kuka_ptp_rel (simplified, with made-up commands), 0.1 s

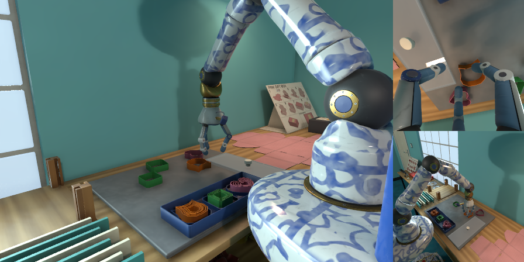R joints 5 36 -3 101 3 45 -55, 530 -59 89, -1 0 -100, 70 72 0, 58, tips 0 -37 146, 32 19 146, -32 19 146. Torso joints 515. Base. Camera -122 499 354, 78 -59 -23, -61 -79 -3

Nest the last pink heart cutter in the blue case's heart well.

PTP_REL {A1 0.20, A2 4.50, A3 -0.44, A4 -8.25, A5 0.52, A6 3.88, A7 2.07}
GRIP(58.0)
